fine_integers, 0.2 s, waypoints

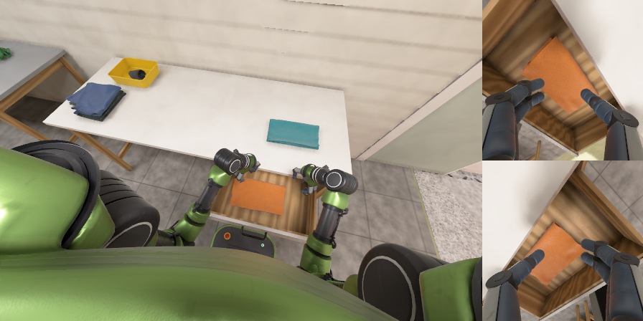R 415 -191 877, 6 7 -100, -70 -70 -10, 55, tips 0 -37 145, 12 36 147, -12 35 147. L 409 53 877, 7 -7 -100, 70 -70 10, 55, tips 0 37 146, 12 -35 146, -12 -36 147. Base. Camera 95 15 1583, 47 11 -88, 22 -97 0
41519,-19130,87734,-28180,11652,-464,5545,0,-3686,14542,1152,3590,14678,-1151,3548,14697,40877,5326,87708,28173,11642,516,5522,0,3682,14579,1151,-3546,14641,-1152,-3553,14670,0,0,0

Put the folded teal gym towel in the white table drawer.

46586,-20886,88799,-28065,11733,-616,5607,0,-3754,14621,1151,3622,14682,-1152,3580,14701,45824,2999,88775,28076,11601,629,5537,0,3705,14582,1152,-3577,14645,-1152,-3584,14674,21,-12,-1
